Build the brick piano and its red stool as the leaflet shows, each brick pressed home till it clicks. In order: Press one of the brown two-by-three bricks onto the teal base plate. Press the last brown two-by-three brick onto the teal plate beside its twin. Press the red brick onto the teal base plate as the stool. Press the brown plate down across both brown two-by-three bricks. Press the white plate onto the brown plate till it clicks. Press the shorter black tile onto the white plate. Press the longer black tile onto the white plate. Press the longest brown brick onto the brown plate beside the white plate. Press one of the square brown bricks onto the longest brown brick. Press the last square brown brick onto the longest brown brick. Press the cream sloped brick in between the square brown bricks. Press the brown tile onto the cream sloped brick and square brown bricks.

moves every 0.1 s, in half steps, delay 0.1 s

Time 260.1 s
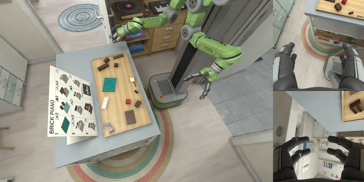C561 R452664472415549519486512402044t518470631i518530631m482530631r482470631e570639497 L595665348453584472450501587126t518574647i518426647m482426647r482574647e591628432

R488484497528482517500
R489484495528482517500
R491484495526482515500
R493488495522484514500
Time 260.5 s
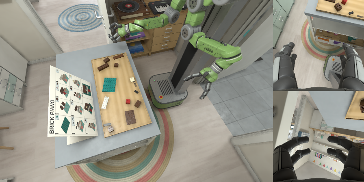C561 R450659471407534515496531405044t518470631i518530631m482530631r482470631e573640499 L595665348453584472450501587126t518574647i518426647m482426647r482574647e591628432

R495492494519486512500
R497498494513492507500
hold
hold
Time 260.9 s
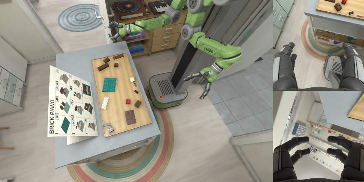C561 R449657471405527512500540408044t518470631i518530631m482530631r482470631e574640500 L595665348453584472450501587126t518574647i518426647m482426647r482574647e591628432

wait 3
R498504496
R497506494
hold
R498504496
hold
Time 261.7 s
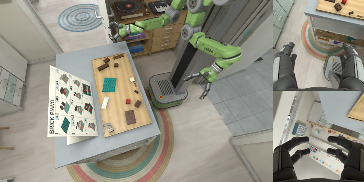C561 R449657471405527512500540408044t518470631i518530631m482530631r482470631e574640500 L595665348453584472450501587126t518574647i518426647m482426647r482574647e591628432

hold
R499504494506494501500
R499508492515490505500
R501510488523486508500
R502512482527482509500
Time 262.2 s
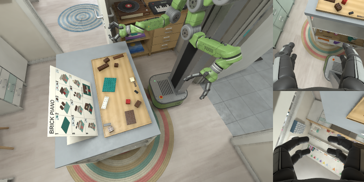C561 R449658469403523508505549413044t518470631i518530631m482530631r482470631e575640501 L595665348453584472450501587126t518574647i518426647m482426647r482574647e591628432

R506516479529478509500
R508516477529478507500
R507516475527478507500
R509518473527476507500
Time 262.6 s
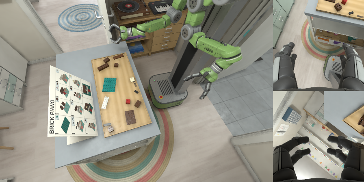C561 R451661465402517496514567427044t518470631i518530631m482530631r482470631e578641502 L595665348453584472450501587126t518574647i518426647m482426647r482574647e591628432

R509518471527476507500
R509516471527476507500
R507516469527476507500
R507516469527476505500
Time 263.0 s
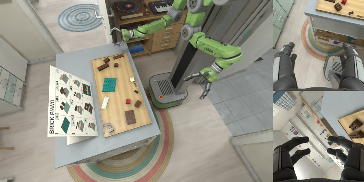C561 R453664458403514482522581446044t518470631i518530631m482530631r482470631e580641503 L595665348453584472450501587126t518574647i518426647m482426647r482574647e591628432

R507514469525476505500
R507512469525476505500
R505512469527476505500
R503510470527474505500
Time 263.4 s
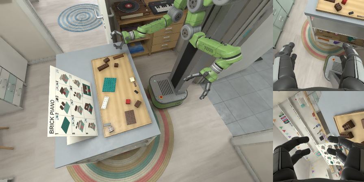C561 R455665452406515469526590465044t518470631i518530631m482530631r482470631e580640503 L595665348453584472450501587126t518574647i518426647m482426647r482574647e591628432

R503508470527474505500
R501506472527476505500
R497506474527478505500
R494502477527478505500
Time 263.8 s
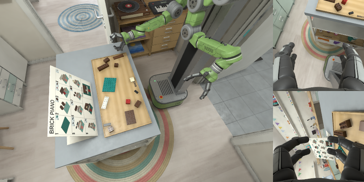C561 R456667446413519455526596489044t518470631i518530631m482530631r482470631e577631502 L595665348453584472450501587126t518574647i518426647m482426647r482574647e591628432

R490500481529478505500
R488500483529478505500
R487498487528480503500
R483494492530480503500
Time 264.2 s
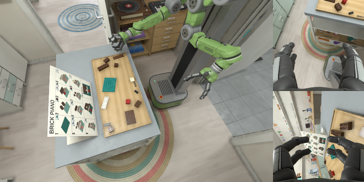C561 R454666442420527446521596517044t518470631i518530631m482530631r482470631e569619499 L595665348453584472450501587126t518574647i518426647m482426647r482574647e591628432

R483492494532482503500e484460498
R482492498532484503500
R480490500532484503500e486466499 Le487496507
R480488502532484503500e488470501 Le489500507
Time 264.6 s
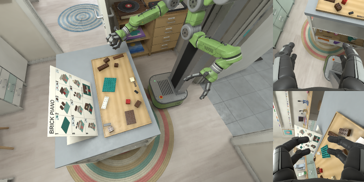C561 R451664442427539444515590542044t518470631i518530631m482530631r482470631e563610497 L595665348453584472450501587126t518574647i518426647m482426647r482574647e591628432

R479484506534486502500e492474501 L498502496e488500505
R481484508534488500500e496482502
R483480510534490500500e500494502
R485478510534490502500e502496502
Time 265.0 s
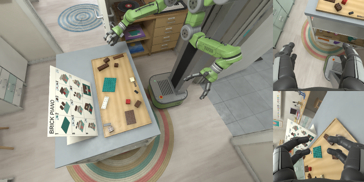C561 R447659445432551448509576564044t518470631i518530631m482530631r482470631e559606497 L595665348453584472450501587126t518574647i518426647m482426647r482574647e591629431

R487476509536490502500e502494502
R489474507536490500500e500496500 Le487488509
R493472507534490500500e502496500
R496470504534490500500e504494500
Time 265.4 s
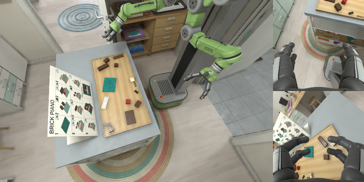C561 R446653448435563458502557582044t518470631i518530631m482530631r482470631e558605496 L595665348453584472450501587126t518574647i518426647m482426647r482574647e591628431

R500468502536490500500e504494498
R502464500536490500500e504494498
R506464499534490500500
R512462497534490500500
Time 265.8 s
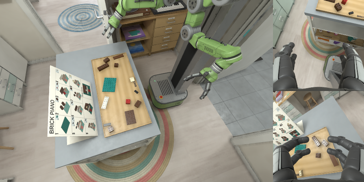C561 R446647449437571470495536593044t518470631i518530631m482530631r482470631e557605494 L595665348453584472450501587126t518574647i518426647m482426647r482574647e591629431

R516458498534490500500
R518458498534490500500
R516458496532492501500
R514464499528494501500
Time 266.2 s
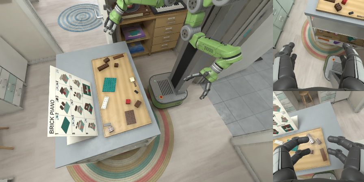C561 R451637450437576484488511599044t518470631i518530631m482530631r482470631e556604492 L595665348453584472450501587126t518574647i518426647m482426647r482574647e591629431

R508478499516496500500
R502494496506498499500
hold
hold
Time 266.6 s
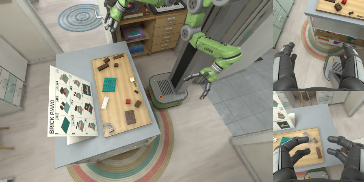C561 R453632450437577490485500599044t518470631i518530631m482530631r482470631e556603490 L595665348453584472450501587126t518574647i518426647m482426647r482574647e591629431

hold
hold
hold
R495504494
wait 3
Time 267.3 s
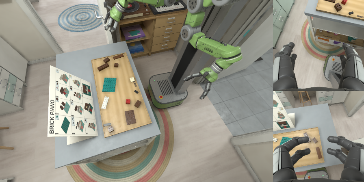C561 R452633450437577490485501599044t518470631i518530631m482530631r482470631e556603490 L595665348453584472450501587126t518574647i518426647m482426647r482574647e591629431

R498504496 L498506496
R498512496e509516509 L498512496
R498524496e509528507 L498524496
R496536496e509536509 L498534496e487518509
R496544496e511540509 L496544496e487524509
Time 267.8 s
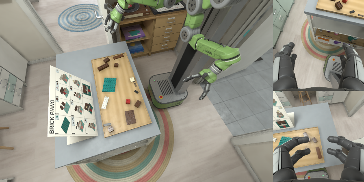C561 R452637450437577490485501599044t518470631i518530631m482530631r482470631e555608490 L595669348453584472450501587126t518574647i518426647m482426647r482574647e591632431

R498554496e511546509 L498554498e487536509
R498560496e511552509 L498560498e487544507
R498552496e511550509 L498556496e489542507
R498546496e511546509 L498548496e489540507
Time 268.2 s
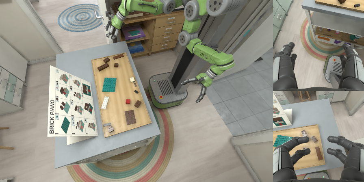C561 R452648450437577490485501599044t518470631i518530631m482530631r482470631e556618490 L594681348453584472450501587126t518574647i518426647m482426647r482574647e591642432

R498544496e509544509 L498544498e488538505
R498544496e509544509 L498544498e488538505
R496546496e509544509 L498548496e488538505
R496548496e509544509 L498548496e488538505
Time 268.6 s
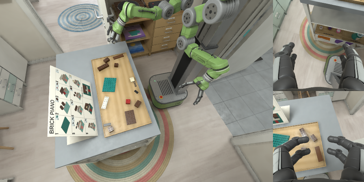C561 R452658450437577490485501599044t518470631i518530631m482530631r482470631e556628490 L594690348453584472450501587126t518574647i518426647m482426647r482574647e591652432

R498544498e509544509 L498544496e488538505
R498544498e511544509 L498544498e488538505
R498544496e509544507 L498544498e488538505
R498546496e509544507 L498548496e490538505
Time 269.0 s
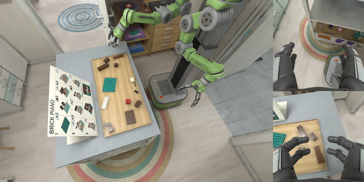C561 R452666450437577490485501599044t518470631i518530631m482530631r482470631e556635490 L594698348453584472450501587126t518574647i518426647m482426647r482574647e591659432

R498546496e509544507 L498546496e490538505
R498542496e509542507 L498542498e490536505
R498532496e507538507 L498534498e490534505
R498520498e507526507 L498522496e490522503
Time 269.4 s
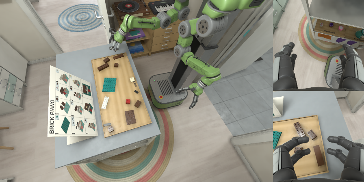C561 R452676450437577490485500599044t518470631i518530631m482530631r482470631e556647490 L594708348453584472450501587126t518574647i518426647m482426647r482574647e591670432

R498510498 L500510496
hold
R498506496
hold
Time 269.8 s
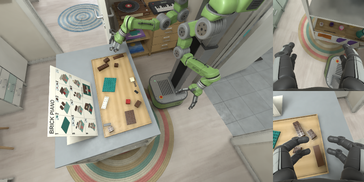C561 R452676450437577490485501599044t518470631i518530631m482530631r482470631e556648490 L595709348453584472450501587126t518574647i518426647m482426647r482574647e591672432

hold
B500501500
B503507501
B508518503
B514530504
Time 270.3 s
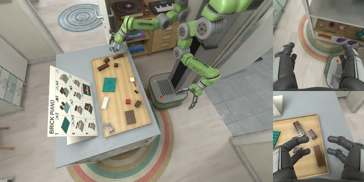C561 R452676448437577490485501599044t518470631i518530631m482530631r482470631e555648486 L595708346453583471450502587126t518574647i518426647m482426647r482574647e591672428

B518540505
B521548507
B525555510
B526557508
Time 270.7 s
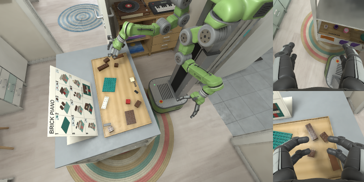C561 R451675423437577489483500599044t518470631i518530631m482530631r482470631e549648463 L595709324453583471448501586126t518574647i518426647m482426647r482574647e588671407

B526557507
B524554507
B521548506
B518542505
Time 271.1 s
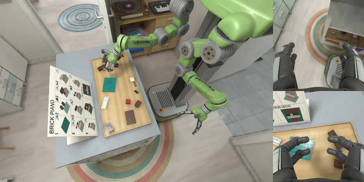C561 R444677394438578488481500598044t518470631i518530631m482530631r482470631e545648436 L591709298454584470447501585126t518574647i518426647m482426647r482574647e584671381

B514534505
B510523503
B505510501
hold
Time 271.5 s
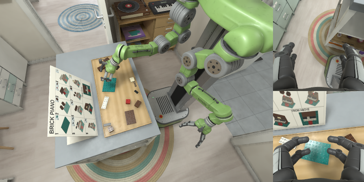C561 R444676377438577487480500598044t518470631i518530631m482530631r482470631e543648424 L592709283454584470446501584126t518574647i518426647m482426647r482574647e583671370

L495500507
hold
L495506494
hold
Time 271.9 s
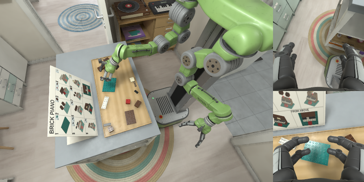C561 R444676379438577487480501598044t518470631i518530631m482530631r482470631e543648424 L591708285454583469446502584126t518574647i518426647m482426647r482574647e583671370

hold
hold
hold
R492506521500496500500
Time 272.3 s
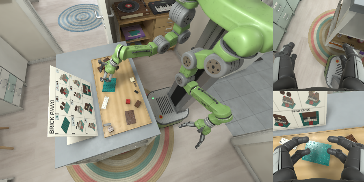C561 R443677378438577487480500598044t518470631i518530631m482530631r482470631e543648424 L591709284455584469446501584126t518574647i518426647m482426647r482574647e583671370

R488512543500490500500e525524528 Le491496491
R483518568500480500500
R479522589500474500500
R478522599500470500500
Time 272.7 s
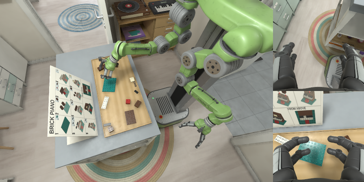C561 R441679389440577480469500595044t518470631i518530631m482530631r482470631e545652430 L591709284455584469446501584126t518574647i518426647m482426647r482574647e583671370

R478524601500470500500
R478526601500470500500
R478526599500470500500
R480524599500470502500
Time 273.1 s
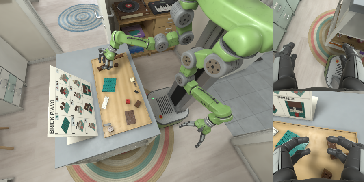C561 R438683412446577467448501586044t518470631i518530631m482530631r482470631e543653437 L591709284454584469446501584126t518574647i518426647m482426647r482574647e583671370

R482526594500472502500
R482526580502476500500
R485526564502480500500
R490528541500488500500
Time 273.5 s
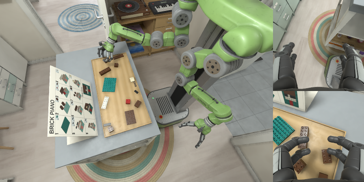C561 R435687431453576456432500574044t518470631i518530631m482530631r482470631e535653444 L591709284454584469446501584126t518574647i518426647m482426647r482574647e583671370

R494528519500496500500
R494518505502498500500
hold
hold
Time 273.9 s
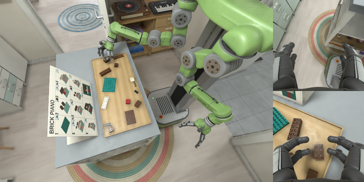C561 R434691435455576454429500570044t518470631i518530631m482530631r482470631e534653445 L591709284455584469446501584126t518574647i518426647m482426647r482574647e583671370

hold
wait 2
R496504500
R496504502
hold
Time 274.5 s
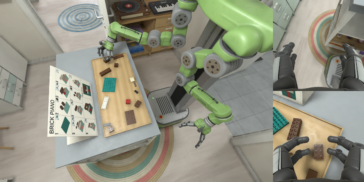C561 R434691435455577454429500571044t518470631i518530631m482530631r482470631e534653446 L591709284455584469446501584126t518574647i518426647m482426647r482574647e583671370

hold
hold
R500516500
R502526500
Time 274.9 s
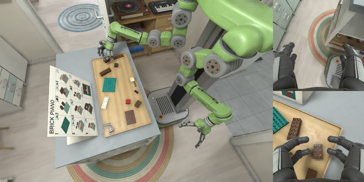C561 R434692435455577454429500571044t518470631i518530631m482530631r482470631e534654446 L591709284455584469446501584126t518574647i518426647m482426647r482574647e583671370

R500526498
R498522498t500504500i500497500m500497500r500503500
R498520500t500509500i500491500m500491500r500509500
R496516500t500507500i500494500m500494500r500506500
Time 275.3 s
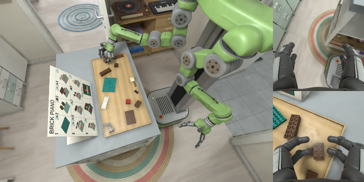C561 R435696435455577454429500571037t518474631i518527631m482527631r482473631e535655445 L591709284455584469446501584126t518574647i518426647m482426647r482574647e583671370

Rt500503498i500494497m500494497r500506497
Rt500497500i500498500m500498500r500502500
Rt500500501i500496500m500496500r500504500
Rt500502501
Rt500505500i500496500m500496500r500504500
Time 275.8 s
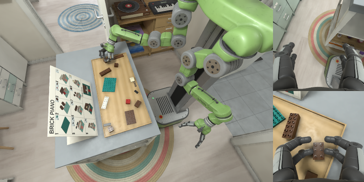C561 R435697435455577454429500571029t518476631i518521630m482521630r482479630e535655445 L591709284455584469446501584126t518574647i518426647m482426647r482574647e583671370

Rt500505499m500500501r500500501
Rt500504498i500493497m500492497r500508497
R498504498t500508495i500485492m500483491r500517491
R498498498t500511493i500481488m500477486r500523486
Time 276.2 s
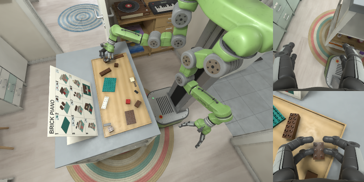C561 R435697435455577455429500571017t518482629i518515629m482521631r482479631e535655445 L591709284455584469446501584126t518574647i518426647m482426647r482574647e583671370

R496490498t500507496i500488493m500479488r500521488
R496482498t500494505i500512508m500497500r500503500
R496478498t500492506i500515509
R496482500
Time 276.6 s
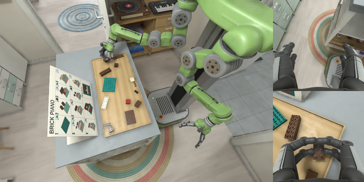C561 R435693435454577455429500571007t518486628i518509626m482521631r482480631e535654445 L591709284455584469446501584126t518574647i518426647m482426647r482574647e583671370

R496486500m500496499r500504499
hold
Rm500495498r500505498
hold
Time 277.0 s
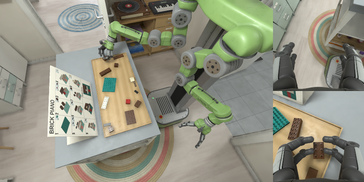C561 R435690435455577455429500571020t518482631i518518630m482520632r482480632e534653445 L591709284455584469446501584126t518574647i518426647m482426647r482574647e583671370

Rm500494497
R498500496r500506497
R499488490500506498500m500493497
R502480480502514498500r500507497
R510482457502522498500e550512477 Le491496489
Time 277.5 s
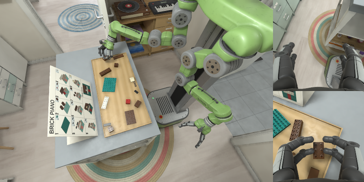C561 R435688434453577456432500573020t518482631i518518630m482520632r482480632e535653445 L591709284455584469446501584126t518574647i518426647m482426647r482574647e583671370

R517490434502530496500m500492496r500508496e559528470 Le491494489
R522500423504534496500e561528470 Le491494489
R524506419504534496500m500491496r500509496e561518472 Le491494491
R524510419502534496500r500509495
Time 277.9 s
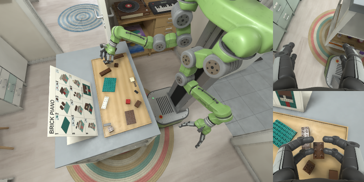C561 R441686418446579471453500588020t518482631i518518630m482520632r482480632e545657437 L591709284455584469446501584126t518574647i518426647m482426647r482574647e583670370

R522512419502536496500m500490495
R522512421502536496500r500510495
R524512421502534496500
R524514423499534494500m500489494
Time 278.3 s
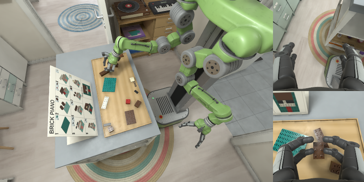C561 R446688401443581488478499598020t518482631i518518630m482520632r482480631e549657432 L591709284455584469446501584126t518574647i518426647m482426647r482574647e583670370

R522516425499534494500r500511494
R517516436500530496500m500488494r500512494
R515516448500522496500
R508520465500514498500
